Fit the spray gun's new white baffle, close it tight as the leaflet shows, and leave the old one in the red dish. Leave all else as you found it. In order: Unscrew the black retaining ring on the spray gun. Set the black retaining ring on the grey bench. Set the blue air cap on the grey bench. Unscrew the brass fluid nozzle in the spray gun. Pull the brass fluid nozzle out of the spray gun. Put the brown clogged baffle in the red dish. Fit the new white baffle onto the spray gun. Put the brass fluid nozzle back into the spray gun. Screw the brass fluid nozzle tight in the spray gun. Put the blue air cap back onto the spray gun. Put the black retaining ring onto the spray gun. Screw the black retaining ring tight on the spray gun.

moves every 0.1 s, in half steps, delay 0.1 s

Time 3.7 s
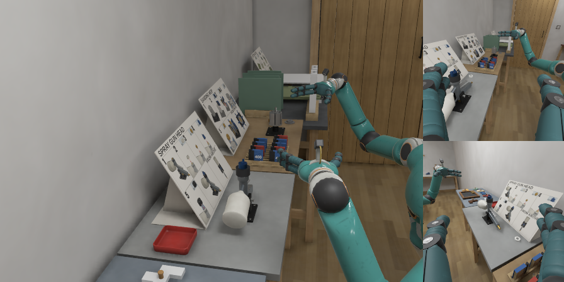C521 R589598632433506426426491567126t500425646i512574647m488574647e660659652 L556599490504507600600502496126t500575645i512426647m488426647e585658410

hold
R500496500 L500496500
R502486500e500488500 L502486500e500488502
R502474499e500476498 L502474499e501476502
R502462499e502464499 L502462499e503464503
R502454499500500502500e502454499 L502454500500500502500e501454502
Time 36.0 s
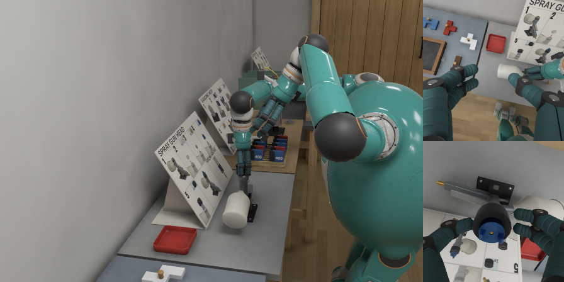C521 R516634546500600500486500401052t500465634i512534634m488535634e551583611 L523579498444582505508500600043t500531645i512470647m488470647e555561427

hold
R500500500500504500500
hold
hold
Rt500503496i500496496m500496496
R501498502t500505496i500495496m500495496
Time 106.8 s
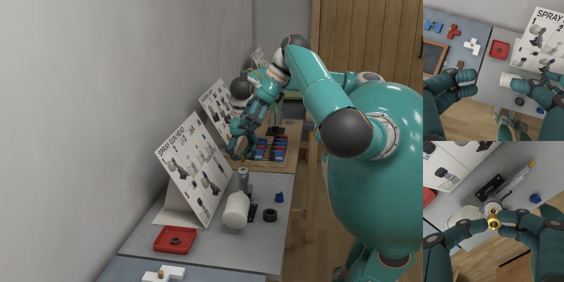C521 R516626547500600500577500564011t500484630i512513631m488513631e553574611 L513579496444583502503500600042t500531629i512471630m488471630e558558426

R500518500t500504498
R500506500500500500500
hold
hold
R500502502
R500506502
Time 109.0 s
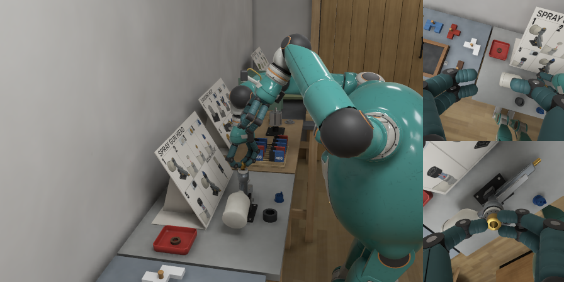C521 R516630547500600500581500559012t500484629i512513631m488513631e552577612 L513579496444583502503500600042t500531629i512471630m488471630e558558426

R502502500500574500500
R502502500500598500500t500506497m500495497e501492502
R502502500498608501500m500494497
R502500500500610502500t500508497
R502500500500610500500t500508496i500493496m500493496e502492500
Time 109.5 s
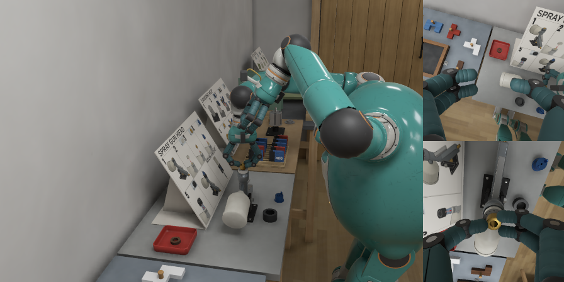C521 R516630547500600500597500477011t500484630i512512631m488513631e552576612 L513579496444583502503500600042t500531629i512471630m488471630e558558426

R502502500498610500500
R502502500498610500500
R502502500500610500500t500507497e502490499
R502502499500610500500
R502502499500610502500
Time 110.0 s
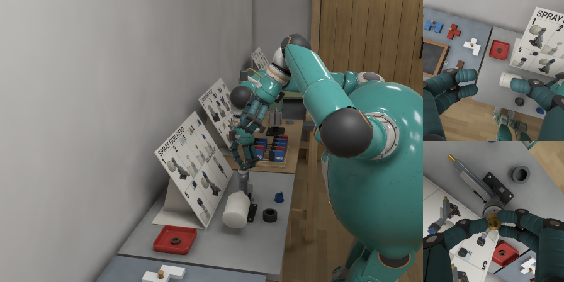C521 R516630547500600500531500405011t500484630i512512631m488513631e553573611 L513579496444583502503500600042t500531629i512471630m488471630e558558426

R500502498498610501500e502488499
R500502498498610500500i500494496
R500502498500610500500
R500502498500604502500
R500502498500580502500e502488500
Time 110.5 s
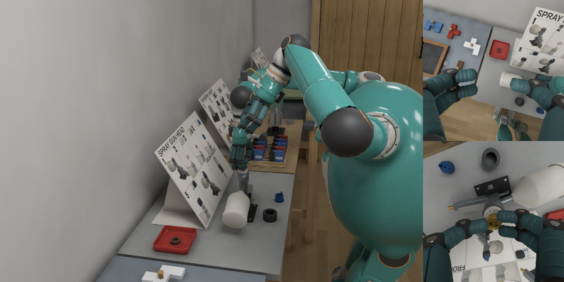C521 R516630547500600500436500423011t500484629i512512630m488514631e553571611 L513579496444583502503500600042t500531629i512471630m488471630e558558426

R500502498498552500500
R500502500500538500500
R498502500500536500500
R500500500500496500500
hold
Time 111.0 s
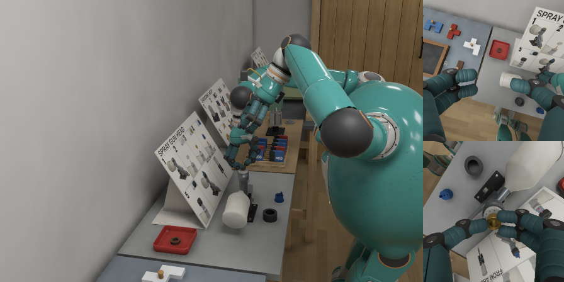C521 R516630547501600500416501445011t500484629i512512630m488514631e553570611 L513579496444583502503500600042t500531629i512471630m488471630e558558426

hold
hold
hold
R500500500500522500500
R500502500500544502500t500505498i500495498m500494497
R500502500500552502500
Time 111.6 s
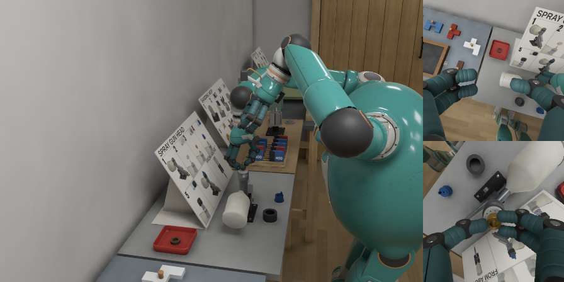C521 R516630547501600500413501451011t500484629i512512630m488514631e553570611 L513579496444583502503500600042t500531629i512471630m488471630e558558426

R500502500500554502500e502490499
R500502500500554500500t500506497i500494497m500493496
R500502500500554500500t500507497
R500502500498554500500t500505498i500495497m500494496
R500502500500554502500e502490500
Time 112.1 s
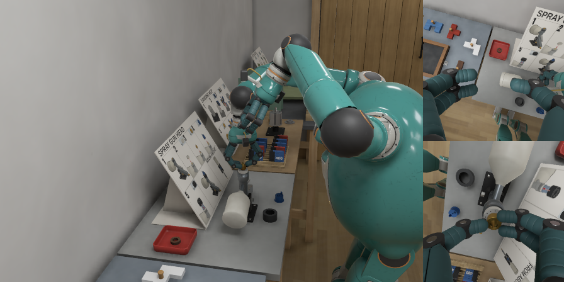C521 R516630546500600500400500499011t500484629i512512631m488514631e554568610 L513579496444583502503500600042t500531629i512471630m488471630e558558426

R500502500500554502500t500506498i500494497m500493496
R498502500500552500500t500507497i500493497
R498502501500552500500t500508497i500493496m500492495 L500500500
R500502502500554500500e502490499
R500502502500554502500
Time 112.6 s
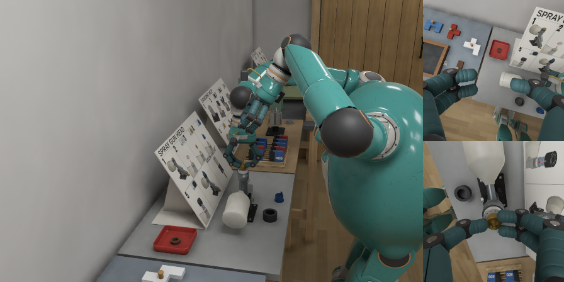C521 R516630546500600500412500547011t500484629i512512631m488514631e554566610 L513579496444583502503500600042t500531629i512471630m488471630e558558426

R500504502500554502500
R500504502500554500500
R500504502500552500500
R500504502500552500500e503488495
R500504502500554500500
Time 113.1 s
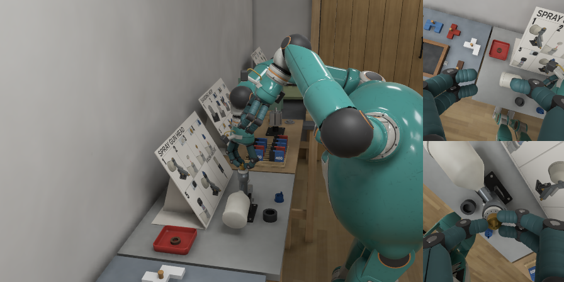C521 R516630546500600499445501583011t500484629i512512631m488514631e555563609 L513579496444583502503500600042t500531629i512471630m488471630e558558426

R500504502502554500500
R500504502502554500500
R500504502500554500500
R500504502500552502500
R500504502500542500500
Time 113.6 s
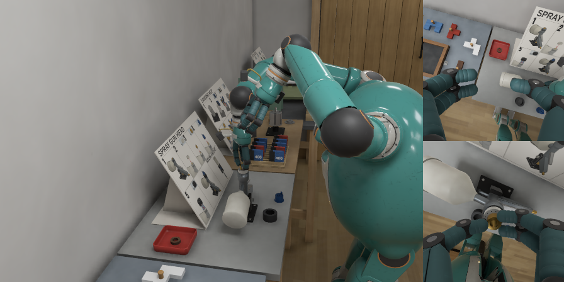C521 R516630546500600499492501600011t500484629i512512631m488514631e556561609 L513579496444583502503500600042t500531629i512471630m488471630e558558426

R500504502500530500500
R500504502502516500500
hold
hold
Rt500505497i500495497m500494496
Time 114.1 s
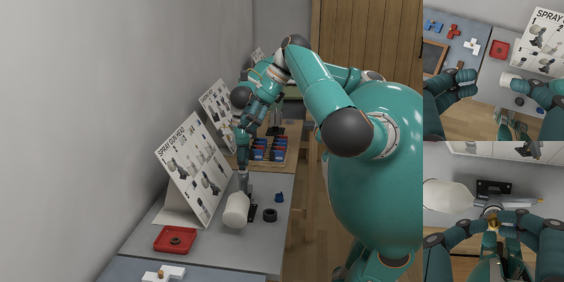C521 R516630546500600500511500599011t500484629i512512631m488514631e556561608 L513579496444583502503500600042t500531629i512471630m488471630e558558426

R502504500500498500500t500502499i500498499m500498499
Rt500499500i500501500m500501500
R502504500500492500500t500498500i500503500m500502500e500496498
R502504500500456498500t500496500i500504500m500504500e498502500
R502502500502416499500t500495500i500505500m500505500
R500500500500396500500t500495501i500506500m500505500
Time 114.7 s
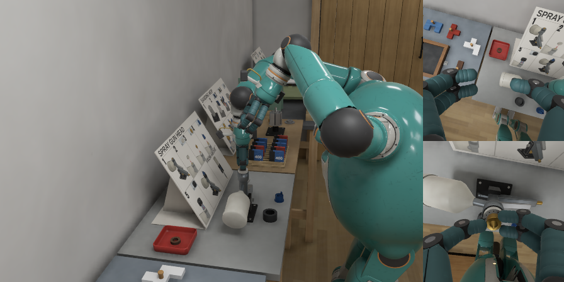C521 R516631546500600500489500599017t500481629i512515630m488516631e555562609 L513579496444583502503500600042t500531629i512471630m488471630e558558426

R500498500500392500500t500498500i500504500m500503500
R500500502500392498500e497516505
R500500500500392498500
R500500500500392500500
R502502500500392500500
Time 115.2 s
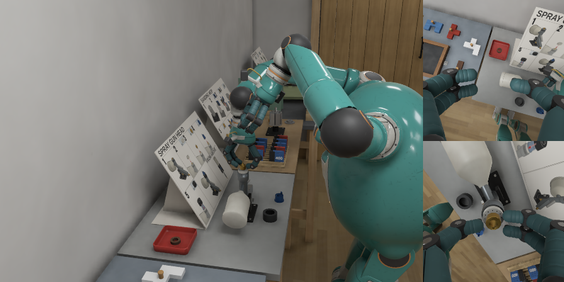C521 R516631547500600500411500545024t500478629i512520631m488520631e554567610 L513579496444583502503500600042t500531629i512471630m488471630e558558426

R500500502500394498500e497510503
R500500500500392498500
R500500500500392500500
R500500500500394500500
R498500501502392500500e500508500
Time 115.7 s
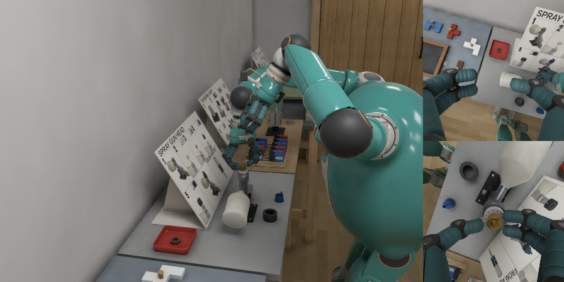C521 R516631547500600500414500449024t500478629i512520631m488520631e553571612 L513579496444583502503500600042t500531629i512471630m488471630e558558426

R500502500502392499500
R500500500502392499500
R500502500500392498500
R498500500500392500500e500506502
R498502500500394500500
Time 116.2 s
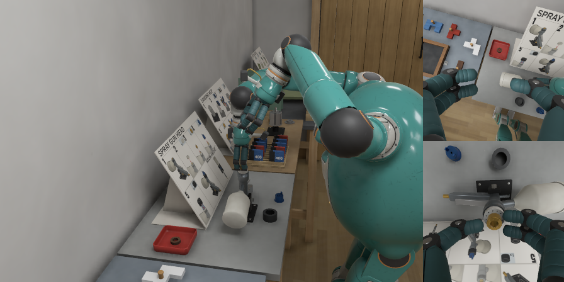C521 R516631547500600500496500400024t500478629i512520631m488520631e553573612 L513579496444583502503500600042t500531629i512471630m488471630e558558426

R500498500500394498500
R500500498500392498500
R499500498500392500500e498504500
R498502500502392500500
R500500500502392500500
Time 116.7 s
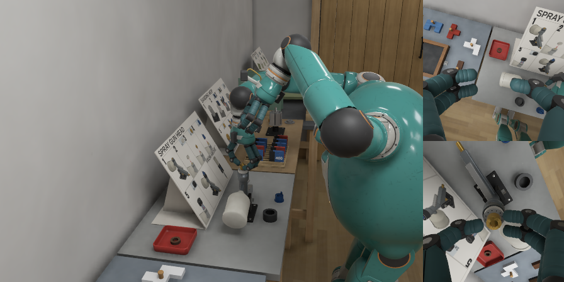C521 R516631547500600500582500442024t500478629i512520631m488520631e552575611 L513579496444583502503500600042t500531629i512471630m488471630e558558426

R500498498500392498500
R500500500500392498500e500504498
R500500500500392500500
R500500500500392500500
R500502500502400500500
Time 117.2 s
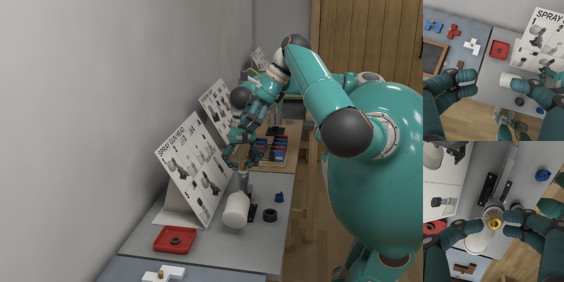C521 R516631547500600500593500538024t500478629i512520631m488520631e552578611 L513579496444583502503500600042t500531629i512471630m488471630e558558426

R500500500502436500500
R500500498500476500500
hold
hold
R500502500500502500500t500505500i500496500m500496500
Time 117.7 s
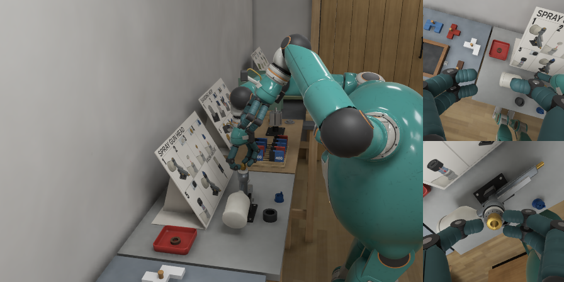C521 R516631547500600500572500570024t500478629i512520631m488520631e552578611 L513579496444583502503500600042t500531629i512471630m488471630e558558426

Rt500506500i500495500m500495500
R500502498500500500500i500495500m500495500
R500500498500498500500t500503500i500495500m500495500
R500500500t500499499i500499499m500499499
R500500500500504500500t500506496i500494497m500495497
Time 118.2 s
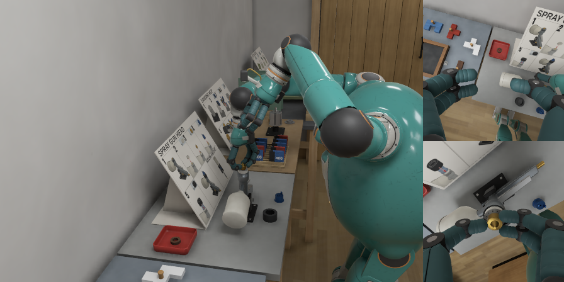C521 R516631546500600500572500570014t500484629i512515631m488514631e552578611 L513579496444583502503500600042t500531629i512471630m488471630e558558426

R498500500500524500500t500512492i500489494m500490494
R498500500500542500500t500514491i500487493m500488494e500492500
R498500500500552500500t500514492i500486493
R500500500500554500500t500512494i500487494m500489495
R500500500500554500500t500513493i500487493m500488494
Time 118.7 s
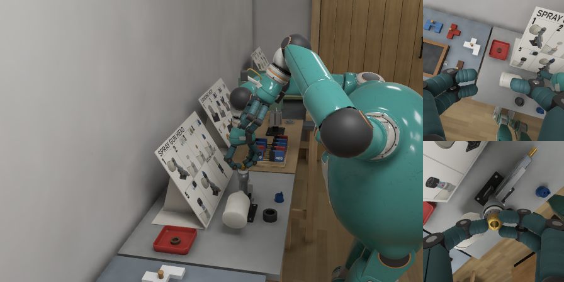C521 R516631547500600500592500540012t500485628i512514631m488514630e552577611 L513579496444583502503500600042t500531629i512471630m488471630e558558426

R500502500500554502500t500512493m500489494
R500502500500554502500t500509495i500490495m500491496
R500502500500554500500t500510494i500489494m500491495e502492500
R500502500498552500500m500490495
R500502500500552500500
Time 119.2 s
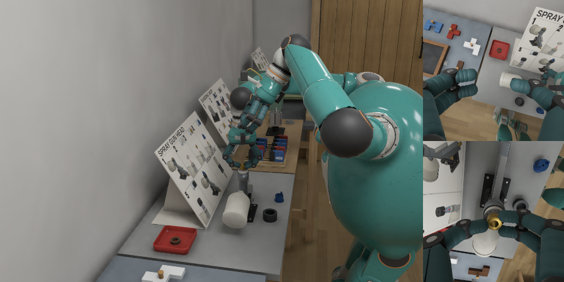C521 R516631547500600500600500491012t500485629i512514631m488513630e552576611 L513579496444583502503500600042t500531629i512471630m488471630e558558426

R500502500500554500500t500509495i500490495m500492496
R500502500500554500500i500490494m500491495
R500502500500554502500m500491496
R500502500500554502500e502492500
R500502500500554500500m500492496
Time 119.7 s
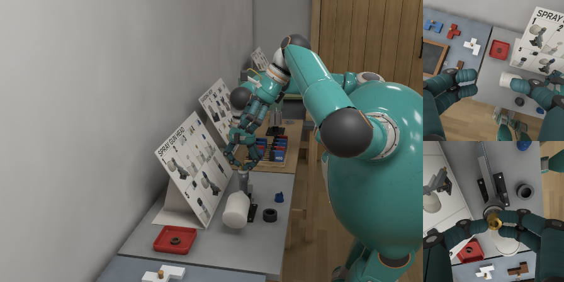C521 R516631547500600500583500444012t500485629i512514631m488513630e552576611 L513579496444583502503500600042t500531629i512471630m488471630e558558426

R500502500500554500500
R500502500500552500500t500506497i500493496m500494497
R500502500500550500500t500507497i500492496
R500502500500540500500t500508496i500491495m500493496
R500502500500526500500t500510495i500490494m500492496
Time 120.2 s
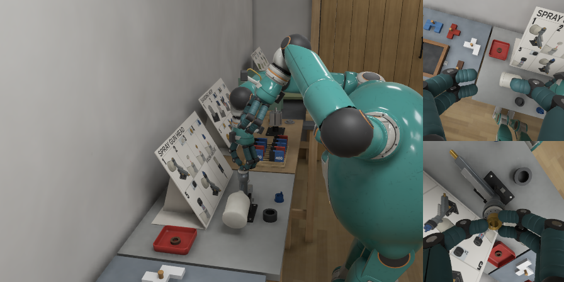C521 R516631547500600500550500413012t500485629i512514631m488513630e553575611 L513579496444583502503500600042t500531629i512471630m488471630e558558426

R500502500500518500500e500494502
R500502500500516500500
R500502500500516500500
R500502500500518500500
R500502500500518500500
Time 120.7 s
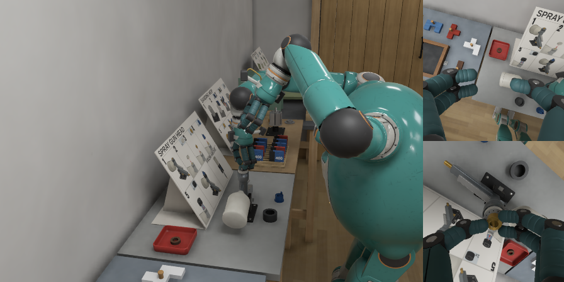C521 R516631547500600500534500406012t500485629i512514631m488513630e552574611 L513579496444583502503500600042t500531629i512471630m488471630e558558426

R500502500500516500500
R500502500500516500500
R500502500500518500500
R500500500500498500500
hold
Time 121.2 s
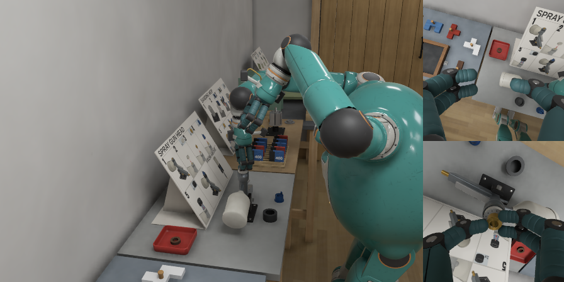C521 R516631547500600500523500403012t500485629i512514631m488513630e552574611 L513579496444583502503500600042t500531629i512471630m488471630e558558426

hold
hold
hold
R500502500500522500500t500508496m500493496
R500502500500544502500t500506497i500492495m500494497
R500502500500552502500
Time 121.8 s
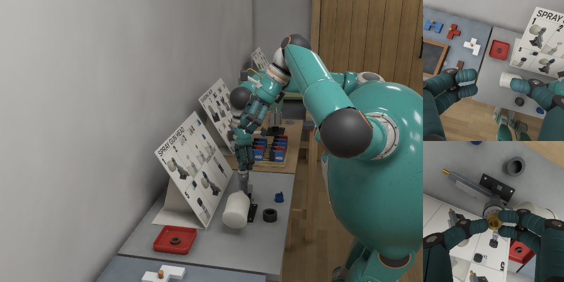C521 R516631547500600500515500401012t500485629i512514631m488513630e553574612 L513579496444583502503500600042t500531629i512471630m488471630e558558426

R500502500500554500500t500507497i500491495
R500502500500554500500t500509496i500490494m500492496e500492498
R500502500500554500500t500510495i500489494
R500502500500554500500
R500502500500554500500m500491495
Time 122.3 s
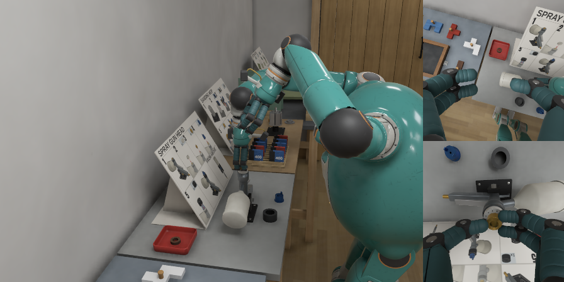C521 R516631547500600500466500406012t500485629i512514631m488513630e553573611 L513579496444583502503500600042t500531629i512471630m488471630e557559426

R500502500500554502500
R500502500500554502500e502492500
R500502500500552500500
R498502500498552500500
R498502500498554501500
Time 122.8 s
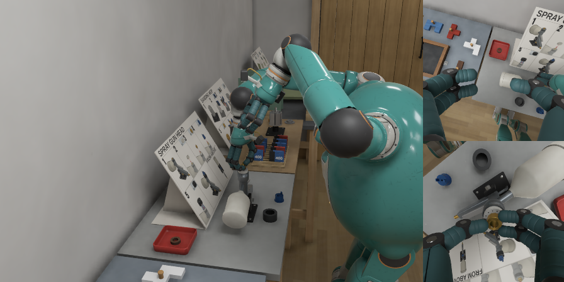C521 R516631547500600500425501434012t500485629i512514631m488513630e553572611 L513579496444583502503500600042t500531629i512471630m488471630e558558426

R498502500500554502500e502490500
R498502500500554500500
R498504500500552500500
R498504500500552502500
R498504500500554502500
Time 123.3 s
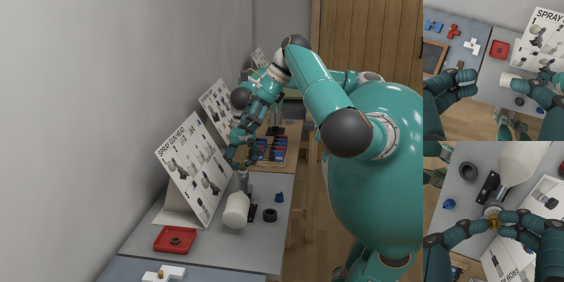C521 R516631547500600500403500478012t500485629i512514631m488513630e553570611 L513579496444583502503500600042t500531629i512471630m488471630e558558426

R498504500500554500500
R498504500500554500500e503490497
R498504500500554500500
R498504500500554502500
R498504500500554502500i500489493
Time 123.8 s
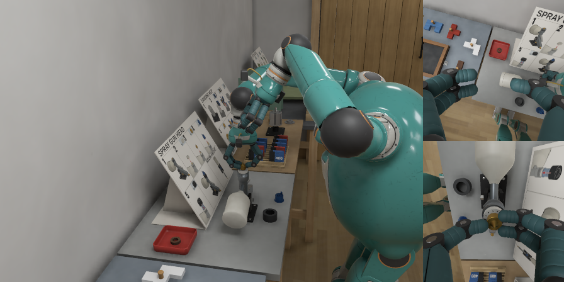C521 R516631547500600500404500527012t500485629i512514631m488513630e554568611 L513579496444583502503500600042t500531629i512471630m488471630e558558426

R498504501500554500500
R498504501500552500500e500490498
R498504501500552500500
R498504501500554500500
R498504501500554500500i500488492
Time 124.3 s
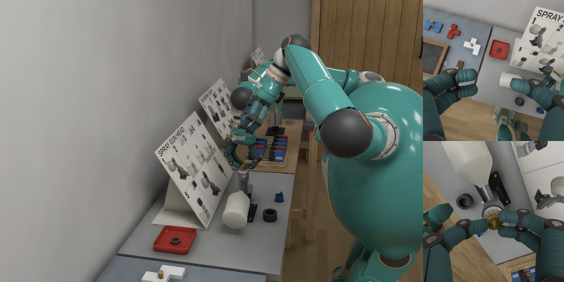C521 R516631547500600500428500570012t500485629i512514631m488513630e554566610 L513579496444583502503500600042t500531629i512471630m488471630e557559426

R498504501500554502500
R498504501500554502500
R498504501500554500500e503488495
R498504501500554500500
R498504501502554500500
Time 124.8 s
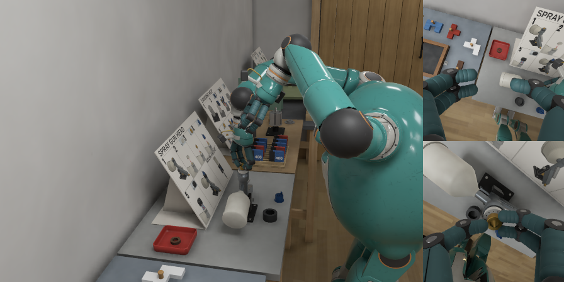C521 R516631546500600500471501596012t500485629i512514631m488513630e555564610 L513579496444583502503500600042t500531629i512471630m488471630e558558426

R498504501500550500500
R497504503500542500500
R497504503500532500500
R497504503502516500500
hold
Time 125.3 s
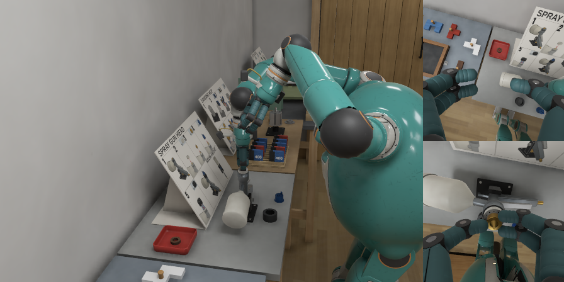C521 R516631546500600500509500600012t500484629i512514631m488513630e555563609 L513579496444583502503500600042t500531629i512471630m488471630e558558426

hold
R500500500500500500500
hold
hold
hold
R498502501500498500500t500509496i500490493m500492496
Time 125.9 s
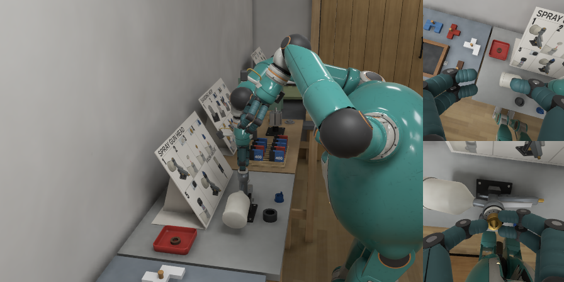C521 R516631546500600500510500599012t500485629i512514631m488513630e555562609 L513579496444583502503500600042t500531629i512471630m488471630e558558426

R498504501t500504498i500495497m500497498
Rt500499500i500501500m500501500
R498504501500494500500t500498500i500502500m500502500
R498504501502456500500t500497500i500504500m500504500
R500502502502416500500t500496500i500505500m500505500
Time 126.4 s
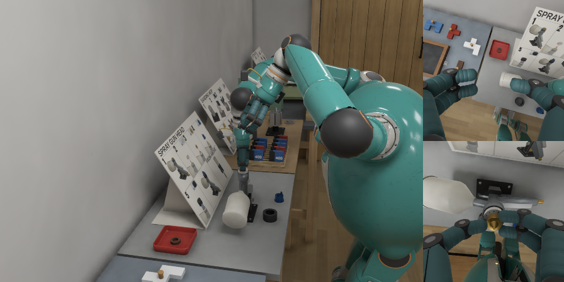C521 R516632547500600500496500600016t500482629i512516631m488515630e555563609 L513579496444583502503500600042t500531629i512471630m488471630e558558426

R502502500500396498500t500496500
R502500500500394498500t500497500e497514503
R500500500500392498500t500499500m500502500
R500500500500392500500t500500501
R500502500500392498500
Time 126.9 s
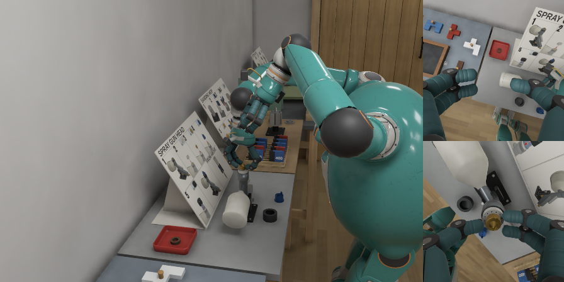C521 R516632547500600500415500552023t500479629i512520631m488519630e554568611 L513579496444583502503500600042t500531629i512471630m488471630e558558426

R500498500500392498500e498508501
R500500500500394500500
R500500502500394500500
R500500502502392500500
R500500500500392498500e498508500
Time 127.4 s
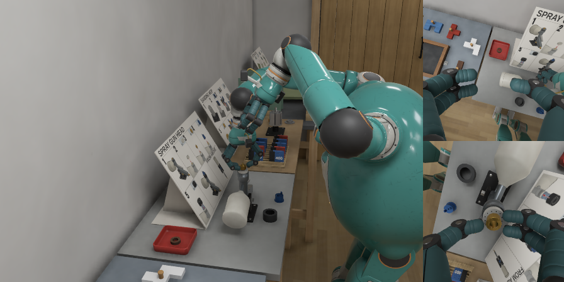C521 R516632547500600500410500457023t500479629i512520631m488520630e553572612 L513579496444583502503500600042t500531629i512471630m488471630e558558426

R500500500500394498500
R500500500500392500500
R500500500502392500500
R500500500502392500500e499506498
R498500500500394498500
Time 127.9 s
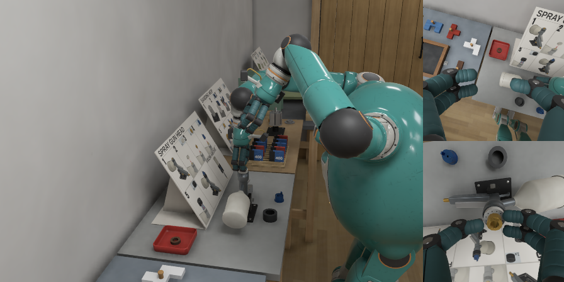C521 R516631547500600500488500401023t500479629i512520631m488520630e552574612 L513579496444583502503500600042t500531629i512471630m488471630e557559426

R498500500500394498500
R500500500500392498500
R500500500502392500500e500502498
R498500500502392500500
R499500498500392500500
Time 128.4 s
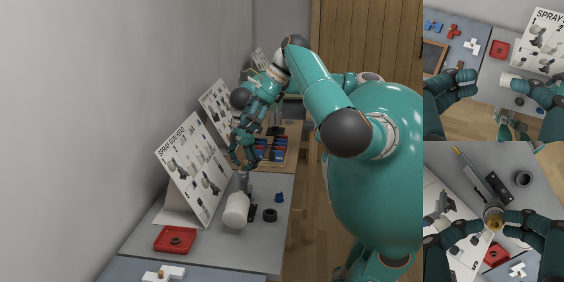C521 R515631547500600500576500436023t500479629i512520631m488520630e552576612 L513579496444583502503500600042t500531629i512471630m488471630e558558426

R500502498500392498500
R500500500502392499500
R500498500500392500500e498500500
R500500498500392500500
R500500500500392500500
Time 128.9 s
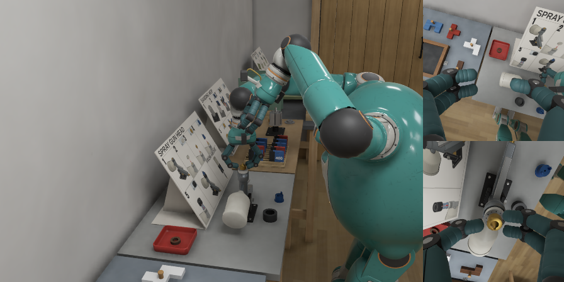C521 R515631547500600500596500529023t500479629i512520631m488520630e552578612 L513579496444583502503500600042t500531629i512471630m488471630e557558426

R500500498502400499500
R500500500502438500500
R500500500500476500500
R500500500
hold
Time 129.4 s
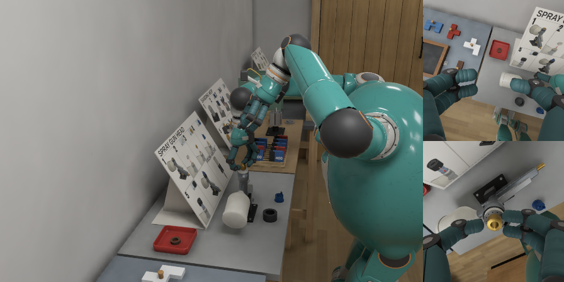C521 R515631547500600500570500571023t500479629i512520631m488520630e552579611 L513579496444583502503500600042t500531629i512471630m488471630e558558426

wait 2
R500500500500502500500t500505500i500495500m500496500
hold
R500498500500500500500t500505500i500495500m500496500
R500498500500498500500t500503500i500496500m500496500
Rt500500499i500499499m500499500
